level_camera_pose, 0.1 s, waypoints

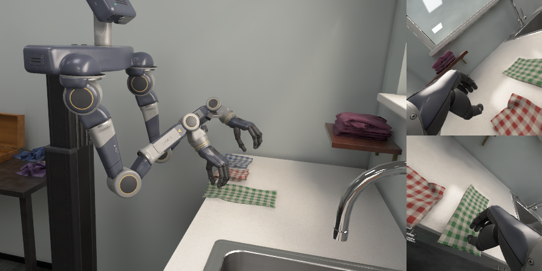R 74 493 1218, 0 100 0, 95 0 -32, 14, tips 15 32 124, 21 61 125, 4 61 125, -13 62 122, -27 64 109. L 210 410 1408, 35 91 -24, -75 42 51, 38, tips 15 -20 124, 21 -73 125, 4 -73 125, -13 -74 121, -28 -76 109. Base. Camera 1442, 1 25 97, 100 -5 0
R518623555500600500595500468014t500500500i500500500m500500500r500500500l500500500 L552603602535591476425542551038t500500500i500500500m500500500r500500500l500500500 B500500500

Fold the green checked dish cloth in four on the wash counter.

R519622555500600500595500468016i500501500m500499500 L552603602534591476425542551038
